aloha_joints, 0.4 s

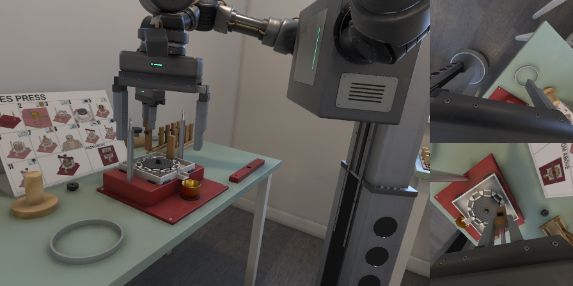R joints 103 9 -120 85 -63 16 -58, 570 -115 958, 0 0 -100, 69 -72 0, 26. L joints 128 52 -128 124 -72 15 -120, 430 371 1056, 0 0 -100, 99 -11 0, 110. Torso joints 776. Base. Camera 339 797 1174, 1 -96 -27, -100 -4 9
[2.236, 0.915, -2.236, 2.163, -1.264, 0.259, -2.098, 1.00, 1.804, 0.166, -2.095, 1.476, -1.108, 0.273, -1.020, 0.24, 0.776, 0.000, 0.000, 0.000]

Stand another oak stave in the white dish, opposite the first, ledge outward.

[2.236, 0.916, -2.236, 2.163, -1.264, 0.259, -2.098, 1.00, 1.796, 0.040, -2.083, 1.423, -1.096, 0.297, -1.111, 0.00, 0.776, 0.000, 0.000, 0.000]
